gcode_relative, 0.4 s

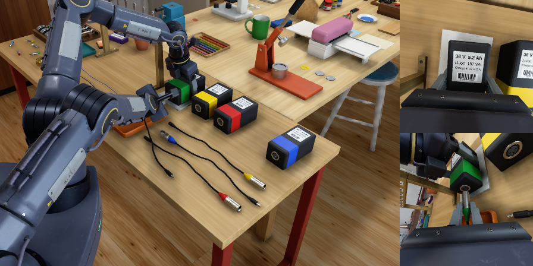R 273 548 50, 13 88 -46, 52 -45 -72, 17. L 356 654 39, 16 18 -97, 75 -66 0, 70. Camera 419 -531 761, -1 79 -62, 100 3 3

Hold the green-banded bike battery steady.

T1 G91 G1 X3.8 Y4.9 Z0.2 A-0.1 B0.5 C0.0 S0.5
T2 G91 G1 X0.0 Y0.0 Z0.0 A0.0 B0.0 C0.0 S59.8
